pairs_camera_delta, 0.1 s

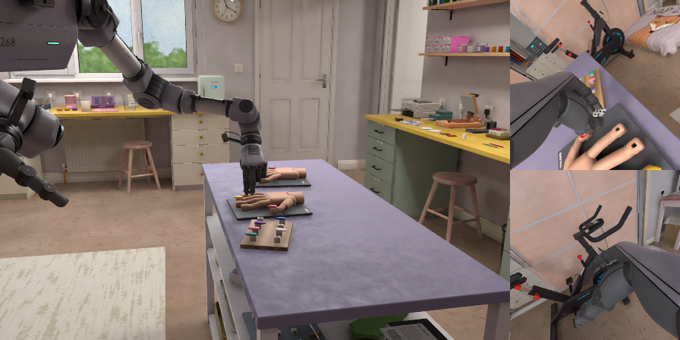R -293 55 575, 70 69 -18, -48 26 -84, 96, tips 15 -12 123, 26 105 124, 5 106 125, -16 106 122, -40 102 103. L -20 60 1408, 1 98 21, -10 -21 97, 11, tips 15 -31 124, 21 -57 126, 5 -58 125, -12 -42 56, -28 -39 52. Base. Camera 489, 0 -97 -24

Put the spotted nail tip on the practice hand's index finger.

R: position x=+0 y=+0 z=-1 rotation rx=-0.1 ry=+0.1 rz=+0.0 | L: position x=-7 y=+5 z=+21 rotation rx=-0.5 ry=-3.4 rz=-0.9 grip=-11 thumb thumb_x=+1 thumb_y=-8 thumb_z=-2 index index_x=-1 index_y=+5 index_z=-1 middle middle_x=+0 middle_y=+2 middle_z=-1 ring ring_x=+0 ring_y=-2 ring_z=-1 little little_x=+0 little_y=+0 little_z=+0 | base forward=+0 left=+0 turn_left=+0.0
